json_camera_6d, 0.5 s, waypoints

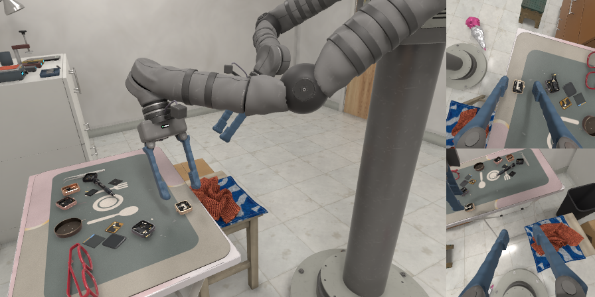R -1 -50 885, -57 81 16, -30 -39 87, 56. L -97 88 673, 28 96 4, -85 27 -45, 58. Camera 1128, -6 -90 -43
{"right": {"position": [-0.001, -0.050, 0.885], "rotation": [-0.765, -0.446, -0.465, -0.302, -0.390, 0.870], "gripper": 0.056}, "left": {"position": [-0.097, 0.088, 0.673], "rotation": [0.444, -0.089, -0.892, -0.852, 0.267, -0.451], "gripper": 0.058}}

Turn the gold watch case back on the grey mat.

{"right": {"position": [-0.001, -0.050, 0.885], "rotation": [-0.765, -0.445, -0.465, -0.301, -0.391, 0.870], "gripper": 0.056}, "left": {"position": [-0.090, 0.129, 0.690], "rotation": [0.450, -0.091, -0.888, -0.847, 0.270, -0.457], "gripper": 0.054}}
